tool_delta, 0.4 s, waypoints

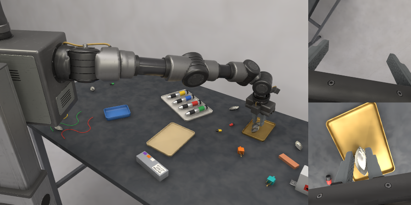R 441 752 1011, 13 99 11, 67 0 -74, 23. L -827 555 1360, 0 100 0, -98 0 19, 110. Base. Camera 796, -1 54 84, 100 2 0

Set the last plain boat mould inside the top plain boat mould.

R496502514500498500498 L502500499500500500500 B500500500
